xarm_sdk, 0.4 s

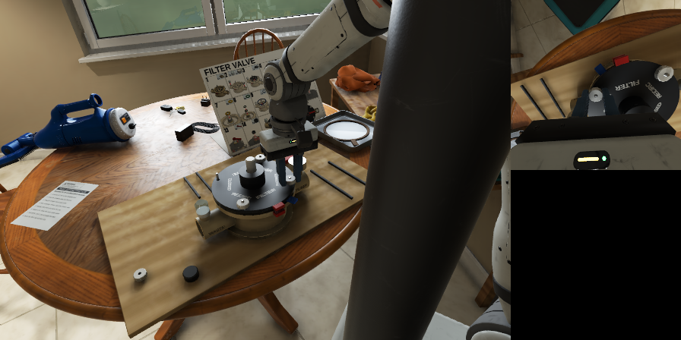R 246 413 129, 0 1 -100, -80 60 1, 25. Base. Camera -214 145 529, 64 51 -57, 56 -82 -10
arm.set_servo_cartesian([246.4, 413.3, 129.2, 179.6, 0.1, -127.0])
arm.set_gripper_position(194)
base.move(0.0, 0.0, 0.0)

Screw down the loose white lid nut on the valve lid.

arm.set_servo_cartesian([246.4, 413.2, 128.9, 179.6, 0.1, -156.1])
arm.set_gripper_position(106)
